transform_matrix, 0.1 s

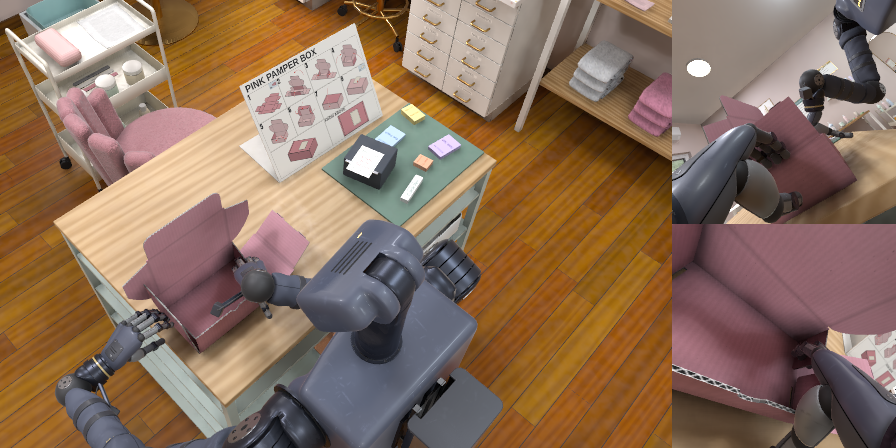R 471 -79 862, -10 -18 -98, 96 -27 -5, 96, tips 13 -33 109, 21 124 111, 7 127 111, -15 122 112, -28 118 91. L 524 152 904, -3 -86 -51, 2 51 -86, 46, tips 15 -16 125, 21 -76 126, 4 -77 126, -13 -78 122, -28 -80 110. Base. Camera -181 371 2233, 39 -44 -81, -72 -69 3
right matrix: 0.252 0.963 -0.098 0.471 0.947 -0.266 -0.178 -0.079 -0.197 -0.048 -0.979 0.862; gripper: 0.096; thumb: 0.013 -0.033 0.109; index: 0.021 0.124 0.111; middle: 0.007 0.127 0.111; ring: -0.015 0.122 0.112; little: -0.028 0.118 0.091
left matrix: -0.999 0.017 -0.031 0.524 0.035 0.510 -0.859 0.152 0.001 -0.860 -0.510 0.904; gripper: 0.046; thumb: 0.015 -0.016 0.125; index: 0.021 -0.076 0.126; middle: 0.004 -0.077 0.126; ring: -0.013 -0.078 0.122; little: -0.028 -0.080 0.110
base: 0.000 0.000 0.000

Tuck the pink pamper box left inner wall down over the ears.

right matrix: 0.257 0.960 -0.115 0.470 0.941 -0.276 -0.195 -0.082 -0.219 -0.058 -0.974 0.850; thumb: 0.015 -0.030 0.111; middle: 0.004 0.125 0.112; ring: -0.013 0.122 0.112; little: -0.028 0.118 0.092
left matrix: -0.999 0.017 -0.030 0.526 0.035 0.439 -0.898 0.143 -0.002 -0.898 -0.439 0.915; gripper: 0.054; thumb: 0.015 -0.013 0.125; index: 0.020 -0.081 0.125; middle: 0.004 -0.086 0.124; ring: -0.013 -0.080 0.122; little: -0.028 -0.081 0.109
